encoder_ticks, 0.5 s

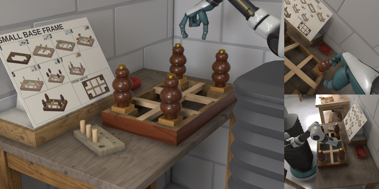R joints 36 32 92 40 -91 -8, 561 -394 245, 0 1 -100, 98 22 0, 57, tips 15 11 125, 24 83 125, 6 83 125, -10 40 66, -22 39 60. Torso joints 404. Base. Camera -251 940 566, 59 -73 -34, -78 -62 -1
2454,2416,3099,2504,1017,1952,57,15,11,125,24,83,125,6,83,125,-10,40,66,-22,39,60,404,0,0,2048

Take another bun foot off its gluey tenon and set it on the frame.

2558,2277,2941,2235,1064,2055,57,15,10,125,24,83,125,7,83,126,-10,40,67,-21,39,60,404,0,0,2048
